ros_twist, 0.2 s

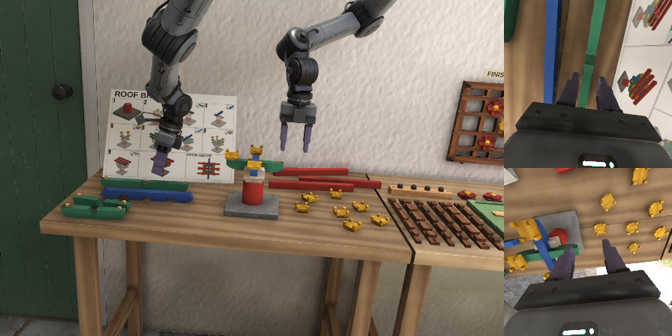R 243 -46 186, 0 0 -100, -55 -84 0, 53. L 517 247 72, 14 22 -97, 85 -53 0, 34. Base. Camera -670 707 508, 79 -53 -32, -54 -84 7

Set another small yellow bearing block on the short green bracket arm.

right_twist: {linear: {x: -0.108, y: -0.060, z: -0.173}, angular: {x: -0.01, y: 0.00, z: 0.06}}
right_gripper: {position: 0.053}
left_twist: {linear: {x: 0.000, y: 0.000, z: 0.000}, angular: {x: 0.00, y: 0.00, z: 0.00}}
left_gripper: {position: 0.034}
cmd_vel: {linear: {x: 0.000, y: 0.000}, angular: {z: 0.00}}
